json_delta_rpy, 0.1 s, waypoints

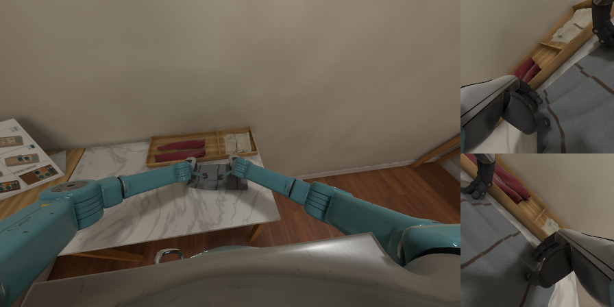R 506 -77 856, 3 0 -100, 100 1 3, 32, tips 15 22 124, 21 68 125, 4 68 125. L 518 120 855, 3 0 -100, -100 0 -3, 31, tips 15 -22 124, 21 -68 125, 4 -68 125. Base. Camera 97 -9 1534, 60 -8 -79, -13 -99 0

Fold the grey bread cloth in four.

{"right": {"position": {"x": 1.5, "y": -0.3, "z": -2.0}, "rotation": {"roll": 0.2, "pitch": -0.9, "yaw": 0.0}, "grip": 0.43, "thumb": {"thumb_x": 0.0, "thumb_y": -7.1, "thumb_z": 0.0}, "index": {"index_x": 0.0, "index_y": 3.9, "index_z": 0.0}, "middle": {"middle_x": 0.0, "middle_y": 3.9, "middle_z": 0.0}}, "left": {"position": {"x": 0.8, "y": 0.5, "z": -3.5}, "rotation": {"roll": 0.2, "pitch": -0.8, "yaw": 0.0}, "grip": 0.46, "thumb": {"thumb_x": 0.1, "thumb_y": 10.7, "thumb_z": 0.5}, "index": {"index_x": 0.0, "index_y": -3.9, "index_z": 0.0}, "middle": {"middle_x": 0.0, "middle_y": -3.9, "middle_z": 0.0}}, "base": {"forward": -0.3, "left": 0.0, "turn_left": 0.0}}
